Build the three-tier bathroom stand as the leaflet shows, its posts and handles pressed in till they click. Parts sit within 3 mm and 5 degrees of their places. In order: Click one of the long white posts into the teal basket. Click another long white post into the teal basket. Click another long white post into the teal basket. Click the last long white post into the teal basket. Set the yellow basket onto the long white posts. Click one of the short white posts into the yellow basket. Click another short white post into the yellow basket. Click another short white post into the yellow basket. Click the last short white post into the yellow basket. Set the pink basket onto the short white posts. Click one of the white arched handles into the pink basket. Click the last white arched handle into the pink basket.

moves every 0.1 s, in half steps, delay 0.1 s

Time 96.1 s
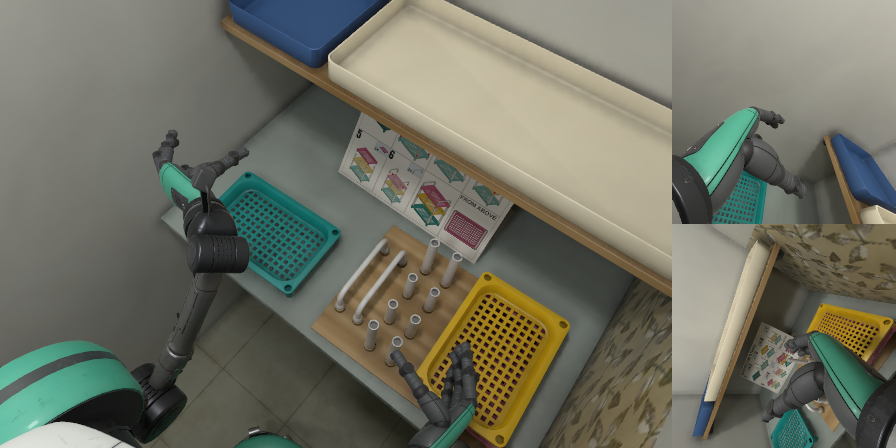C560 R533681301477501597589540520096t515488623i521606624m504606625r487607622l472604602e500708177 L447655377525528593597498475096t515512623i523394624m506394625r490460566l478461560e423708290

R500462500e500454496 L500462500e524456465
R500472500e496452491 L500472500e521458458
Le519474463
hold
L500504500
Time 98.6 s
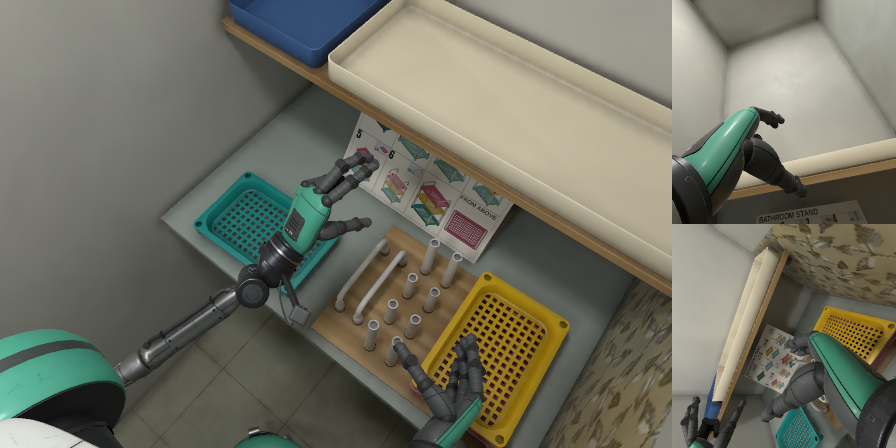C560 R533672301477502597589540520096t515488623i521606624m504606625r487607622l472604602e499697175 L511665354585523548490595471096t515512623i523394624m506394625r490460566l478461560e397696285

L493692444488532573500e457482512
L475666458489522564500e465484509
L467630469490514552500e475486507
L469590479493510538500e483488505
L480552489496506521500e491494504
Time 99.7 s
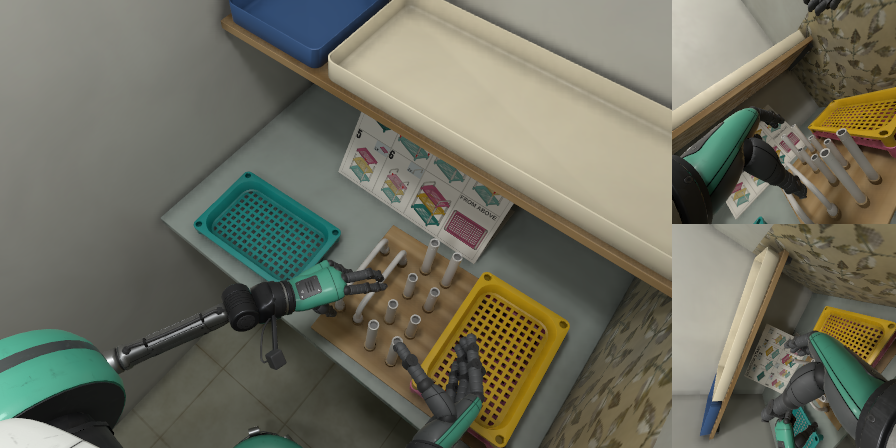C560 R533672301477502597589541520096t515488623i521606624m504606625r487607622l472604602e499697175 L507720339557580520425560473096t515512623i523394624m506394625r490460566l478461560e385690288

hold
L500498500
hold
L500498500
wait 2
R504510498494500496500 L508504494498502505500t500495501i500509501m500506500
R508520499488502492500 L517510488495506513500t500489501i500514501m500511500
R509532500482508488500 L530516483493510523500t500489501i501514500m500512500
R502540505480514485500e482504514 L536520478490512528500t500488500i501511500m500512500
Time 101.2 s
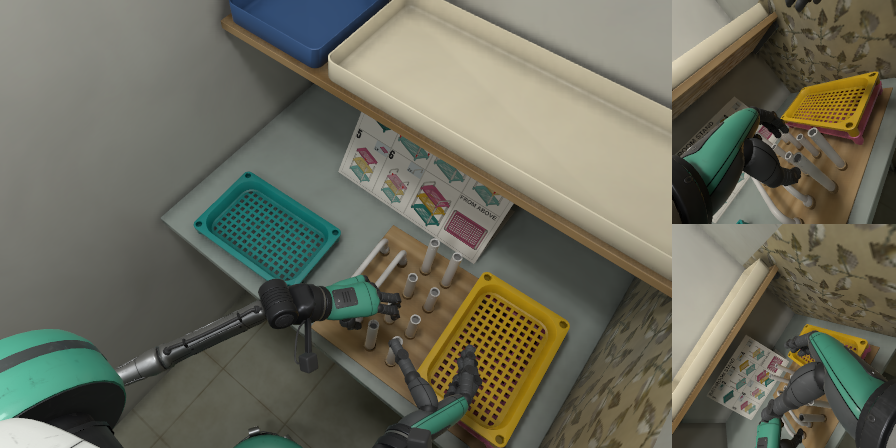C560 R533684303498526597596526495096t515488623i521606624m504606625r487607622l472604602e495698181 L516728331534594509409535478056t515489624i524418625m506418625r490460566l478461560e401696290

R506506493469506483500e550504524 L500508500500500500500t500498500i500502500m500502500l500500499
R514506487466500487500e560502522 Lt500490499i500504500m500506499r500500498l501499498
R518506486465498489500e551500521 Lt500499500i500501500m500501500r500500499l501500500
R521504484463496490500 Lr500500501
R521502482463494490500 Li500498500r500500501l500500501
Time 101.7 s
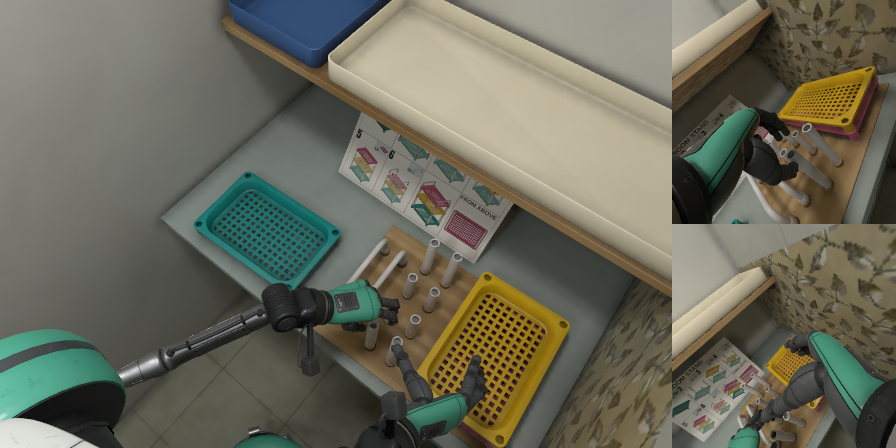C560 R536687300509551586598509485096t515488623i521606624m504606625r487607622l472604602e506699187 L516731331534594509409535478042t515481624i524423625m506424625r490460565l479461559e401696290

R522502481463494490500 Li500499500
R524502481465496489500
R526502480465496489500
R527504477465496489500e519496522
R529502476462498488500e519496522
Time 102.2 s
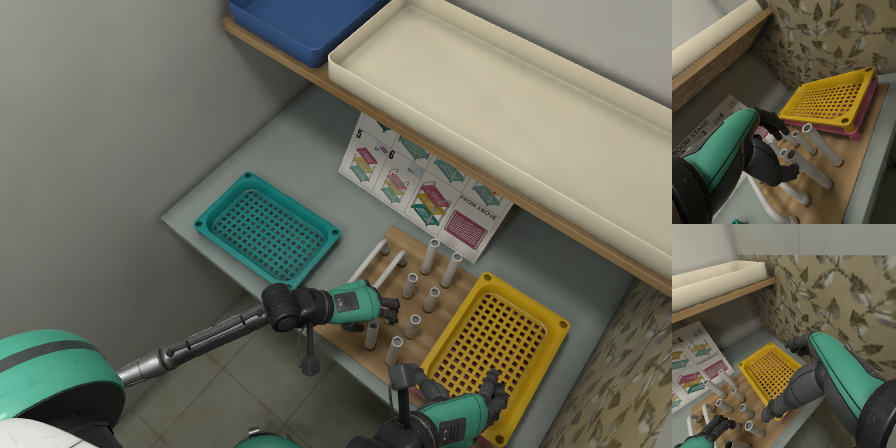C560 R542688295511574566599495488096t515488623i521606624m504606625r487607622l472604602e512699193 L516731331534594509409535478048t515485624i524422625m506422625r490460566l479461560e401696290

R531502476464498487500
R533502475464500487500
R536504473464502487500
R539502470466506487500e517496519
R541504469466510487500e503500521
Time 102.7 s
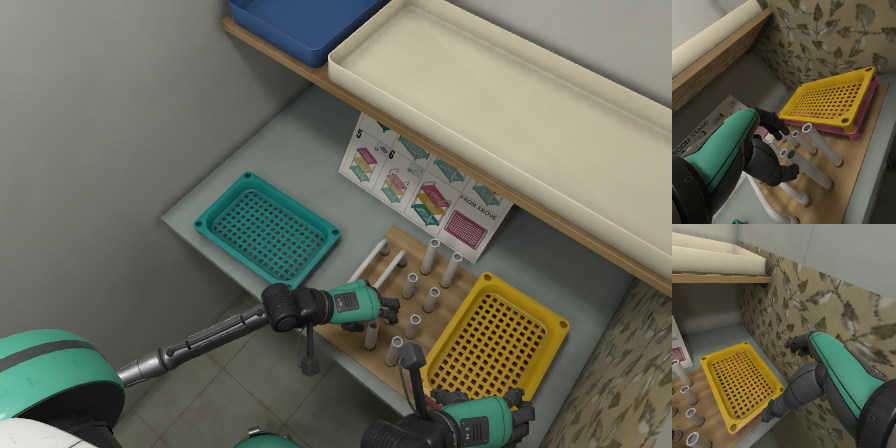C560 R550690287520590539598481493096t515488623i521606624m504606625r487607622l472604602e519697198 L516731331534594509409535478048t515485624i524422625m506422625r490460566l479461560e401696290

R534506474468514488500e503498523
R527508482473514488500
R519508488478512490500
R512506493484508494500
R510500498492504497500
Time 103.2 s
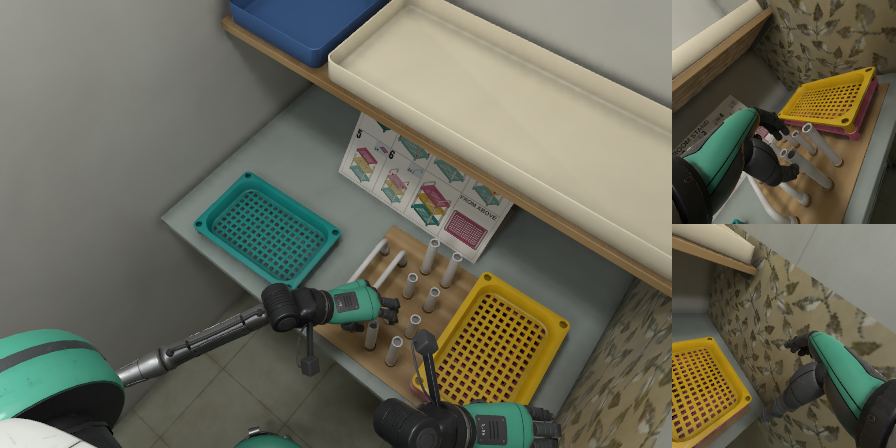C560 R559692280532594512595469490096t515488623i521606624m504606625r487607622l472604602e521696202 L516731331534594509409535478048t515485624i524422625m506422625r490460566l479461560e401696290

R510502502497502499500
hold
hold
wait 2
L511504504
L511506506
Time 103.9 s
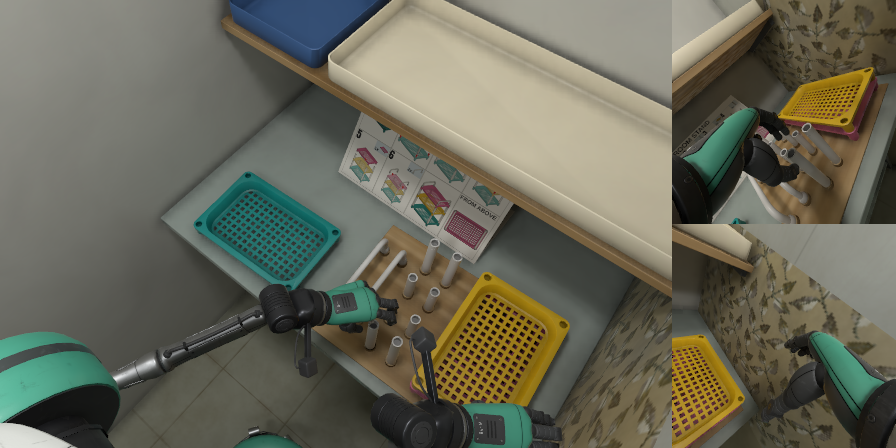C560 R559692279534594508594467489096t515488623i521606624m504606625r487607622l472604602e521696203 L515730331534594509409535478048t515485624i524422625m506422625r490460566l479461560e401696290

L511506506
hold
L508504503
hold
Lt500497500i500502500m500502500
L504512505t500495500i500505500m500505500
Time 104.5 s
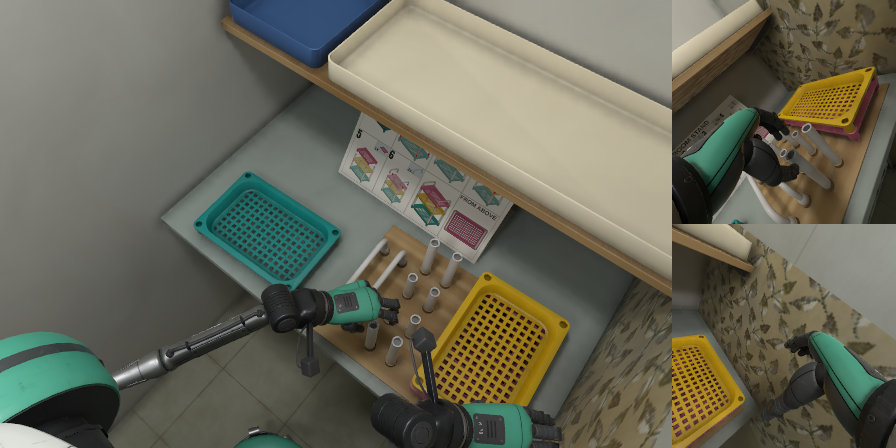C560 R559692279534594508594467489096t515488623i521606624m504606625r487607622l472604602e521696203 L516731331534593509409535478048t515485624i524422625m506422625r490460566l479461560e402696290

L502524504t500495500
L502532504t500495500i500505500m501505500
L503534503t500496500i500505500m501505500
L506532504t500496500i500505500m500505500
L506528504t500496500i500505500m500505500
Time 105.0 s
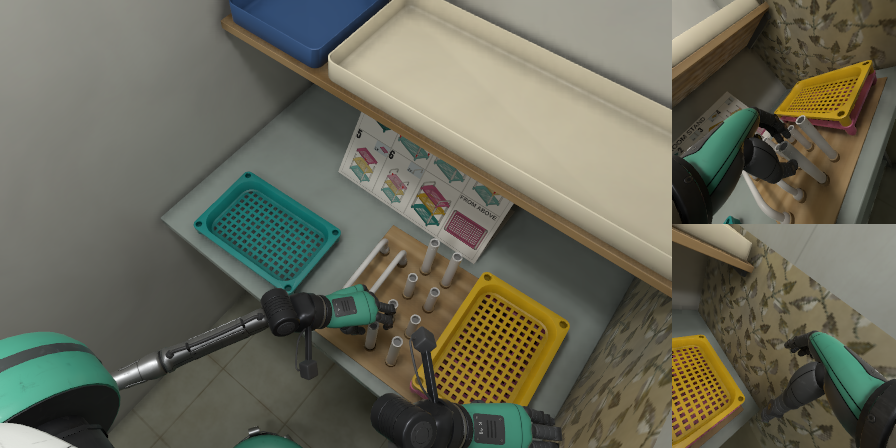C560 R559692279534594508594467489096t515488623i521606624m504606625r487607622l472604602e521696203 L515737331534593509409535478033t515478624i524430625m507430625r490460566l479461560e401696290

L506518504t500496500i500505500m500505500
Lt500496500i500505500m500505500
Lt500495500i500505500m500505500
Lt500495500i500505500m500505500
Lt500495500i500505500m500505500
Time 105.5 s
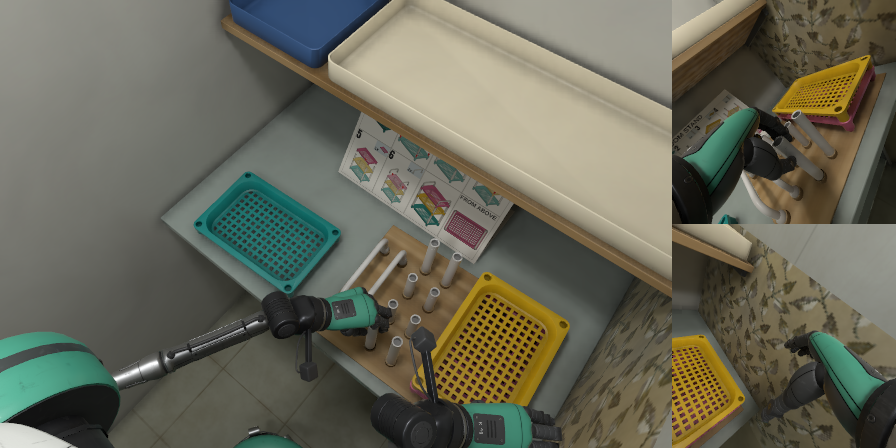C560 R559692279534594508594467489096t515488623i521606624m504606625r487607622l472604602e521696203 L515740331534593509409535478021t515473625i524437625m506437625r490460566l479461560e401696290

Lt499500500m500506500
Lt500494498i499503499m500503498r500500499l500500499
Lt501487496i499505498m499504497r500500497l500500497
Lt502480493i499507497m499506496
Lt501482494r500500497l501500497
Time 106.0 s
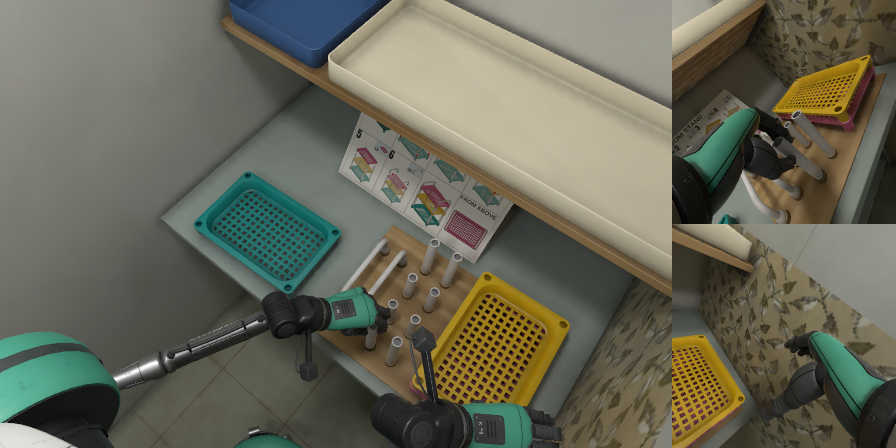C560 R559692279534594508594467489096t515488623i521606624m504606625r487607622l472604602e521696203 L515740331534594509409535478015t515470624i524440625m506440625r490460564l479461558e401696290

L508496503t501483495i498508497m500508497r500500497l501499498
L508490503r500500497l501499498
Lr500500497l500500498
Lr500500497l500500498
hold
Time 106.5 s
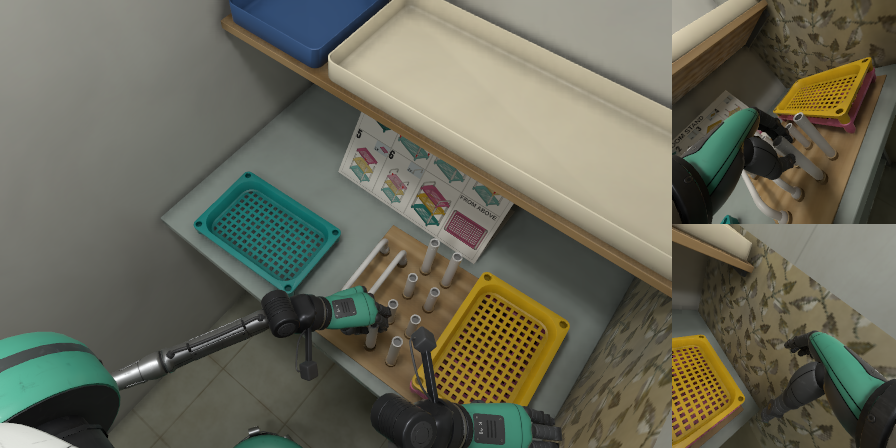C560 R559692279534594508594467489096t515488623i521606624m504606625r487607622l472604602e521696203 L515738331534594509409535478014t515469624i523440625m506440625r490460561l479460555e401696290

Lr500499497l500499498
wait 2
L508486503r499499499l500499499
L506468504e502502495
L500450509498498501500
L494440516r500498499l500500499
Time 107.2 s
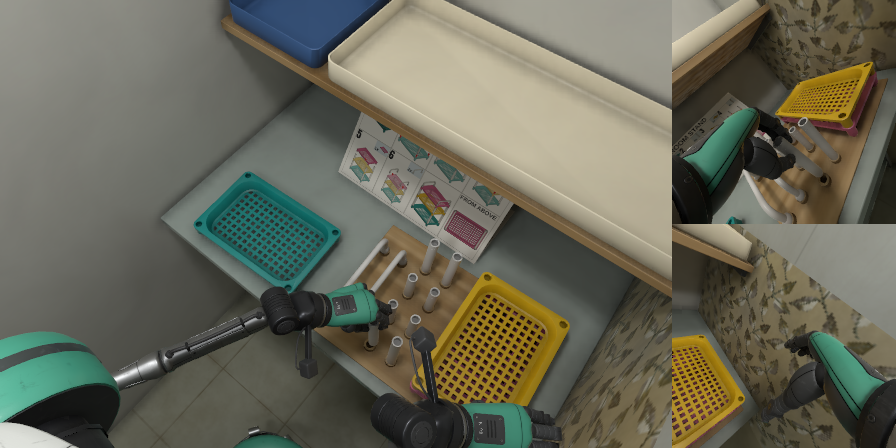C560 R559692279534594508594467489096t515488623i521606624m504606625r487607622l472604602e521696203 L515733331534594509409535478014t515469624i523440625m506441625r490458557l478458551e401696290

L483428531497494503500
L474420546497490503500
L469428564497488503500
L469442579497488503500
L474462594499488503500
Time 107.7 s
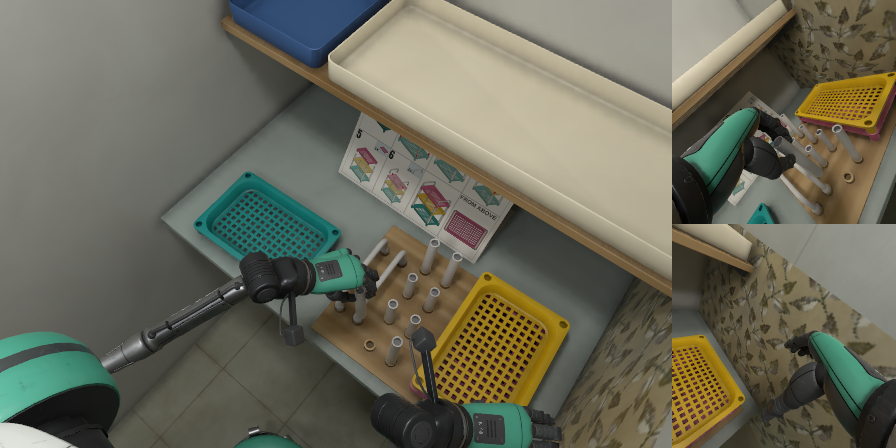C560 R559692279534594508594467489096t515488623i521606624m504606625r487607622l472604602e521696203 L507714342532594510411534470014t515469624i523440625m506441625r490457556l478458551e398694294

L477482602501488502500e505488537
L484502608501488502500
L488516608502488499500
L493524608502486499500
L494530605503486501500
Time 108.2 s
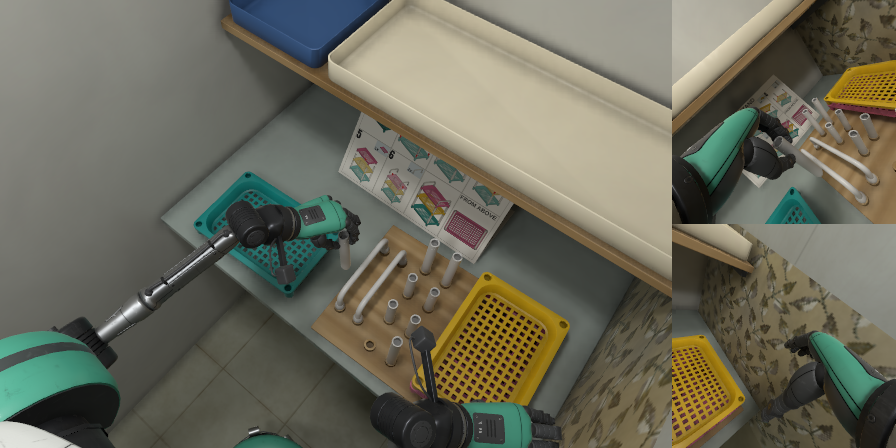C560 R559692279534594508594467489096t515488623i521606624m504606625r487607622l472604602e521696204 L501712368531594513414534461014t515469624i523440625m506441625r490457556l478458551e399690304

L493536604503486501500
L493542599502488499500
L495546589502488499500
L496550576503490501500
L501548548501492502500
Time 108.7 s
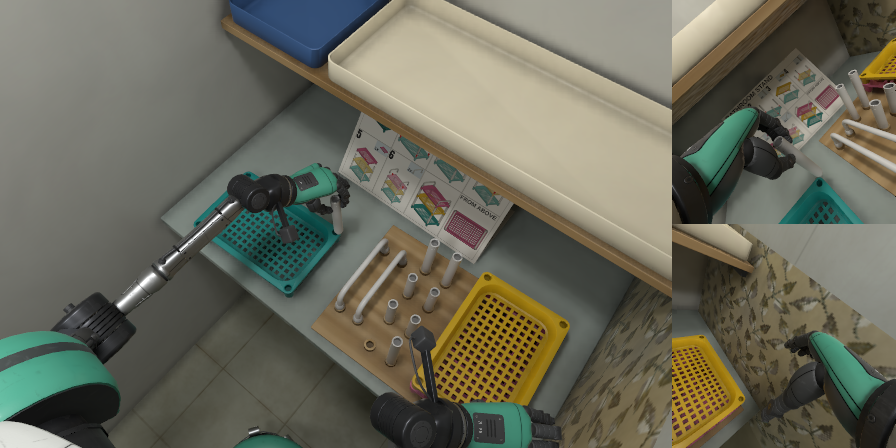C560 R559692279534594508594467489096t515488623i521606624m504606625r487607622l472604602e521696204 L497721393530594517419535452014t515469624i523440625m506441625r490457556l478458551e406687312

L504542520
L509526505
hold
hold
Lt500483495i499508498
hold
